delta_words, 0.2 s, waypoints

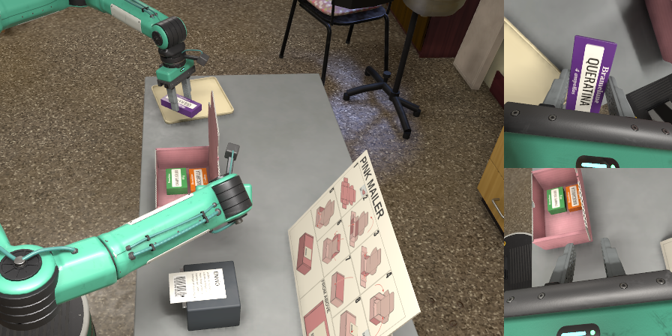R -26 865 893, -9 68 73, 99 1 11, 35. L -154 930 1335, 13 99 -7, -53 1 -85, 48. Base. Camera 1847, 3 66 75, 100 -5 0

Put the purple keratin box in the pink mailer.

R right 0 tipaway 0 L left 2 up 6 near 103 ccw 19 close 1 B500500500
